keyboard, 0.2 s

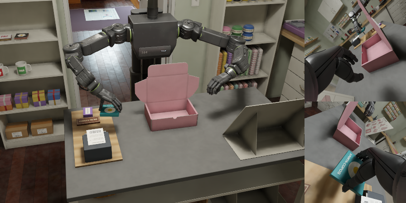R -195 839 1301, 2 100 0, 100 -2 2, 81, tips 12 -9 104, 18 90 104, 4 89 105, -10 89 102, -24 84 88. L 325 810 1430, -30 94 -16, 83 34 44, 36, tips 12 -15 104, 18 -63 105, 3 -64 106, -11 -64 102, -23 -66 92. Base. Camera 975, 1 52 85, 100 -1 0

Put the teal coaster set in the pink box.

R> d45 f1 w12 q3 x9
